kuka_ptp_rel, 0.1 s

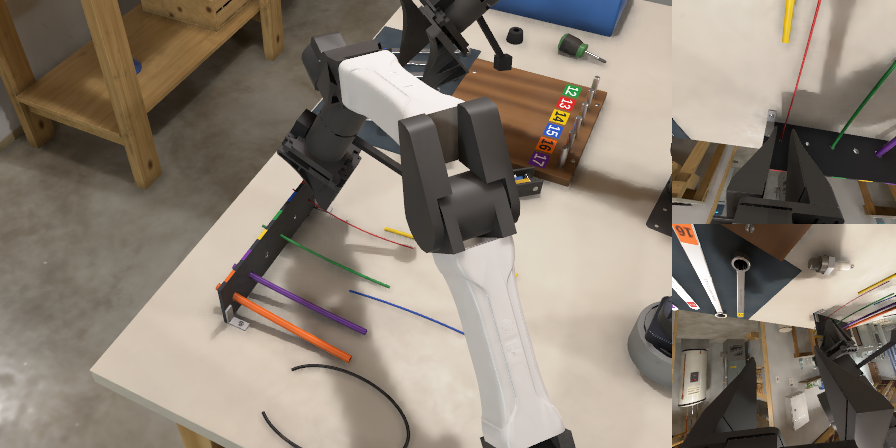R joints 5 8 106 24 54 -35, 480 -182 129, 49 63 -60, -81 59 -3, 75. L joints 34 45 60 57 107 38, 489 42 43, 40 8 -91, -14 99 3, 18. Camera 56 643 780, 39 -56 -73, -83 -56 -2

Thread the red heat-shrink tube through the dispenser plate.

; hold
